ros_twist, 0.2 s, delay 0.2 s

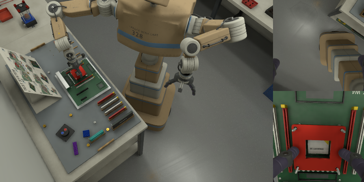R 284 -441 75, -2 0 -100, 58 81 -1, 66, tips 0 -41 146, 0 42 147. L 369 254 360, 0 0 -100, 0 -100 0, 126, tips 0 75 146, 0 -74 147. Base. Camera 963 215 1388, -44 -15 -88, -31 95 0

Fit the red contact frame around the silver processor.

right_twist: {linear: {x: 0.000, y: 0.000, z: -0.025}, angular: {x: 0.00, y: 0.00, z: 0.00}}
right_gripper: {position: 0.051}
right_thumb: {thumb_x: 0.000, thumb_y: 0.000, thumb_z: 0.000}
right_index: {index_x: 0.000, index_y: 0.000, index_z: 0.000}
left_twist: {linear: {x: 0.000, y: 0.000, z: 0.000}, angular: {x: 0.00, y: 0.00, z: 0.00}}
left_gripper: {position: 0.126}
left_thumb: {thumb_x: 0.000, thumb_y: 0.000, thumb_z: 0.000}
left_index: {index_x: 0.000, index_y: 0.000, index_z: 0.000}
cmd_vel: {linear: {x: 0.000, y: 0.000}, angular: {z: 0.00}}
